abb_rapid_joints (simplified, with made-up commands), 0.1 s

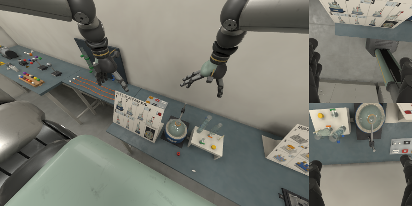R joints 128 6 -118 83 -71 41 74, 556 -21 485, 0 0 -100, 0 100 0, 126, tips 0 -75 145, 23 103 129, 0 73 147, -23 103 129. L joints -4 134 10 124 -65 37 -132, 398 392 489, 0 0 -100, 0 -100 0, 126, tips 0 76 145, 23 -74 147, 0 -74 147, -23 -74 147. Torso joints 927. Base. Camera 124 34 829, 57 28 -77, 43 -90 0
T_ROB_R: MoveAbsJ [128.3,5.5,-118.4,82.9,-71.4,40.6,74.4], v10, fine, tool0;
T_ROB_R: g_MoveTo 126.1;
T_ROB_R: Set_thumb [0.0,-74.9,145.1];
T_ROB_R: Set_index [23.0,102.9,128.6];
T_ROB_R: Set_middle [0.0,73.0,146.8];
T_ROB_R: Set_ring [-23.0,102.9,128.6];
T_ROB_L: MoveAbsJ [-3.9,133.6,9.5,124.0,-64.7,36.9,-132.1], v10, fine, tool0;
T_ROB_L: g_MoveTo 126.1;
T_ROB_L: Set_thumb [0.0,75.7,144.9];
T_ROB_L: Set_index [23.0,-74.1,146.5];
T_ROB_L: Set_middle [0.0,-74.1,146.5];
T_ROB_L: Set_ring [-23.0,-74.1,146.5];
Set_torso [926.7];
Set_base [0.0,0.0,0.0];

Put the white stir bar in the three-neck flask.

T_ROB_R: MoveAbsJ [127.3,7.9,-117.2,87.6,-70.6,37.7,76.3], v200, fine, tool0;
T_ROB_R: g_MoveTo 113.8;
T_ROB_R: Set_thumb [0.0,-64.9,145.1];
T_ROB_R: Set_index [23.0,103.0,128.5];
T_ROB_R: Set_middle [0.0,63.0,146.8];
T_ROB_R: Set_ring [-23.0,103.0,128.5];
T_ROB_L: MoveAbsJ [-4.0,133.6,9.5,123.9,-64.7,36.9,-132.1], v20, fine, tool0;
Set_base [0.0,0.1,0.0];
